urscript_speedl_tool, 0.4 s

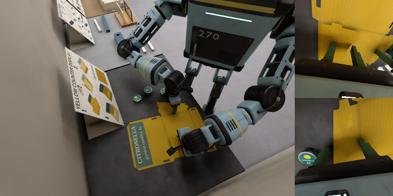R 100 757 469, 1 100 -4, 23 -4 -97, 81. L 127 741 259, -8 94 32, -23 -33 92, 41. Base. Camera 1551, -4 82 57, 100 4 0

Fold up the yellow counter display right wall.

speedl(in_tool([0.000, 0.014, -0.017, 0.00, 0.00, 0.00]), a=5) # right
rq_move(69) # right
speedl(in_tool([0.000, 0.000, 0.000, 0.00, 0.00, 0.00]), a=5) # left
rq_move(159) # left
set_base([0.000, 0.000, 0.000])
